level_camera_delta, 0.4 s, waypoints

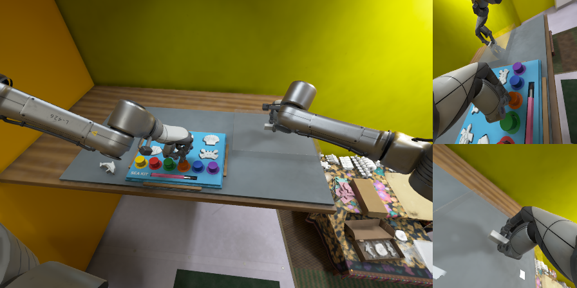R 230 509 606, 0 100 2, 10 -3 99, 10, tips 16 35 133, 26 61 135, 6 61 134, -11 46 60. L -110 508 434, 1 100 1, -87 1 -50, 0, tips 22 -47 87, 20 -43 131, 6 -47 80, -11 -43 71. Base. Head 15 46. Camera 574, 0 71 70, 100 0 0

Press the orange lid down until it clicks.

R500502501500500500490t501525491i497487495m500489495r500500500 L488492499499500501500t500499499i498486505m500500500r500500500 B500500500
